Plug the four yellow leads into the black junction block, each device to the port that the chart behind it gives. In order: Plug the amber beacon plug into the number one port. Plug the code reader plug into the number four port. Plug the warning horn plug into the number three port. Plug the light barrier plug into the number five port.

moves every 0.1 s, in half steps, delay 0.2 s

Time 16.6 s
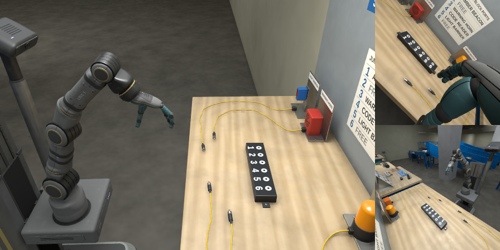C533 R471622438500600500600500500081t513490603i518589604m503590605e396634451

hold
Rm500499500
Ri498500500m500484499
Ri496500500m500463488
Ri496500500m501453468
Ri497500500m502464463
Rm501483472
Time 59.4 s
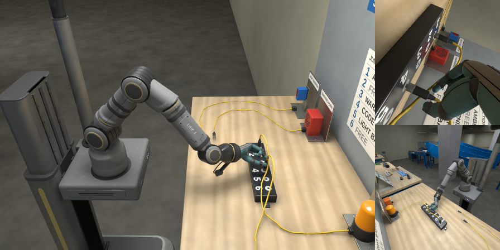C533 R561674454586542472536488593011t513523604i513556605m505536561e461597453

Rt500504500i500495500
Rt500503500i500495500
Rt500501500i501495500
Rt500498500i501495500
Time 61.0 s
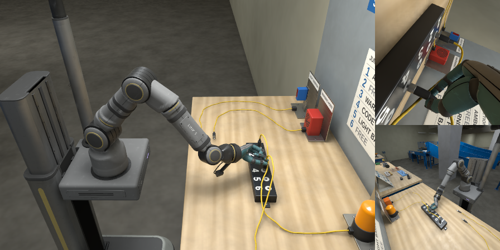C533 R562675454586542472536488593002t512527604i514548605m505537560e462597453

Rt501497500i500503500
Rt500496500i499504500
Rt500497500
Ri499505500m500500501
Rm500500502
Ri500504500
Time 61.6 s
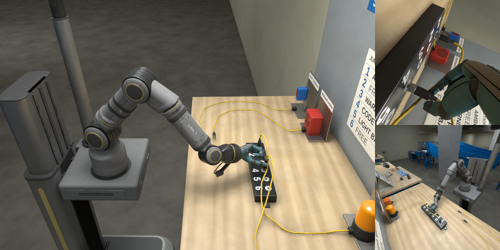C533 R562675454586542472536488593008t512523604i513551605m505537560e462597453

hold
Rm500500501
R500496500
R500494500
R500494500
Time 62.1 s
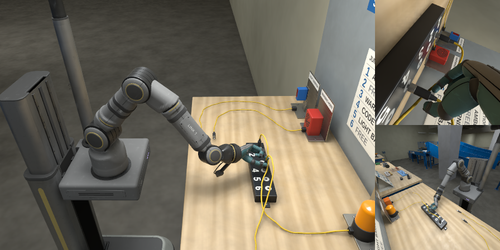C533 R562675454586542472536488593010t512523604i513555605m505537562e462597453

R499496498
R499496498
hold
hold
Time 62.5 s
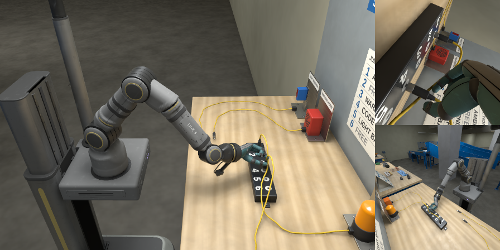C533 R562674454586542472536488593011t512523604i513556605m505537562e461597453

hold
R500502500
R498506501
hold
hold
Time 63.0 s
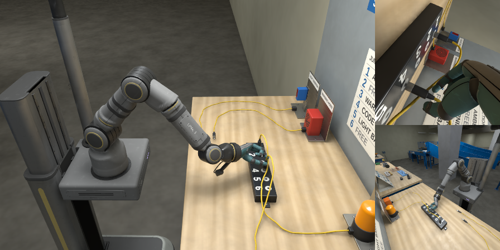C533 R562674454586542472536488593011t512523604i513556605m505537562e461597453

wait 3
Rt501502500i500499500
Rt501504500i500497500
hold
Rt500503500i500497500
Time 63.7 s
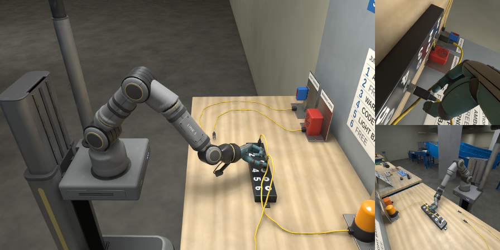C533 R561674454586542472536488593007t513525604i513554605m505537562e462597453

Rt500503500i500497500
Ri500497500
Rt500501500i500496500
Rt500498500i500496500
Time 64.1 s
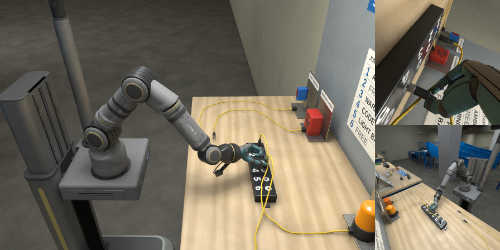C533 R561674454586542472536488593004t513528604i513551605m505537562e461597453

Ri500496500
Ri501496500
Ri501496500
Ri500499500
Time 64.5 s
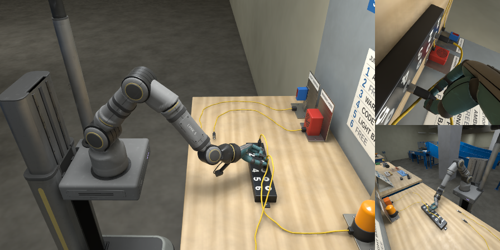C533 R561674454586542472536488593003t513526604i513547605m505537562e461597453

Rt500505499i500495498m500500499
Rt501508498i501494497m500500497
Rt501506499i501496498
Ri501496499m500500497
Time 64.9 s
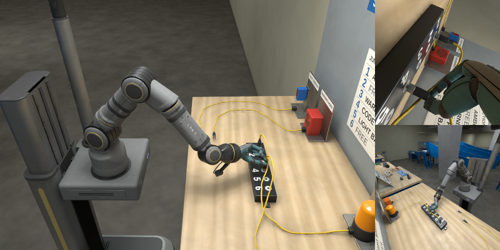C533 R561674454586542472536488593001t513527604i514545605m505537561e461597453

Rm500500497
hold
Ri500494498m500500497
hold
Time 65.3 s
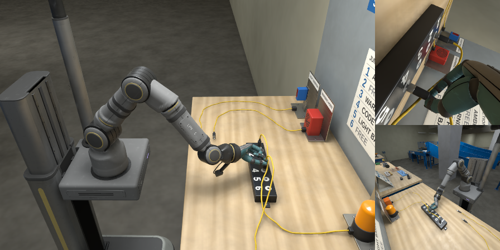C533 R561674454586542472536488593001t513528604i514545605m505537557e461597453

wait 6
R499500498
hold
hold
R500506500t501508498i501492497m500500499
R501510502t501509498m500500498
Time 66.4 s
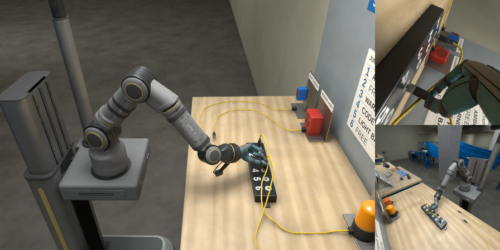C533 R561674454586542472536488593001t513528604i514545605m505537555e461597453

R500516500i501491497
R500522500t502511497i502489496
R499526496t503512496i502486494
R501526496t504514495i503483492m500501499
